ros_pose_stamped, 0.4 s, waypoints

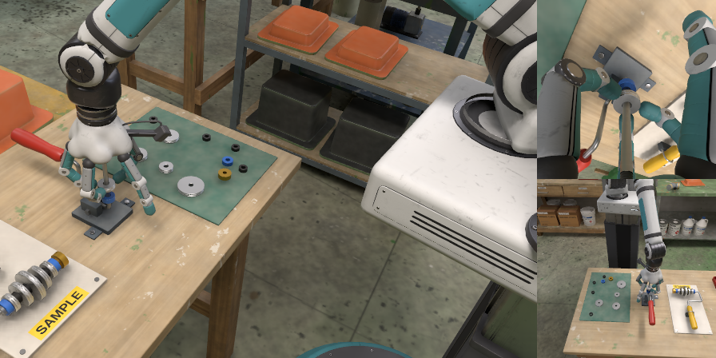R 589 275 75, 0 0 -100, 19 98 0, 28, tips 0 -23 132, 89 -29 145, 14 18 133, -13 18 133, -89 -29 145. Base. Camera 27 708 709, 37 -66 -65, -81 -57 12
pose: {position: {x: 0.5892, y: 0.2745, z: 0.0753}, orientation: {x: -0.097, y: -0.995, z: 0.001, w: 0.001}}
gripper: {position: 0.0284}
thumb: {thumb_x: 0.0000, thumb_y: -0.0225, thumb_z: 0.1324}
index: {index_x: 0.0889, index_y: -0.0291, index_z: 0.1455}
middle: {middle_x: 0.0136, middle_y: 0.0178, middle_z: 0.1329}
ring: {ring_x: -0.0129, ring_y: 0.0176, ring_z: 0.1325}
little: {little_x: -0.0892, little_y: -0.0287, little_z: 0.1452}
base: {forward: 0.0000, left: 0.0000, turn_left: 0.000}

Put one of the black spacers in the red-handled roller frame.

pose: {position: {x: 0.5887, y: 0.2743, z: 0.0853}, orientation: {x: -0.097, y: -0.995, z: 0.001, w: 0.001}}
gripper: {position: 0.0350}
thumb: {thumb_x: 0.0000, thumb_y: -0.0262, thumb_z: 0.1324}
index: {index_x: 0.1025, index_y: -0.0336, index_z: 0.1374}
middle: {middle_x: 0.0155, middle_y: 0.0207, middle_z: 0.1329}
ring: {ring_x: -0.0147, ring_y: 0.0205, ring_z: 0.1325}
little: {little_x: -0.1018, little_y: -0.0328, little_z: 0.1376}
base: {forward: -0.0005, left: 0.0000, turn_left: 0.000}
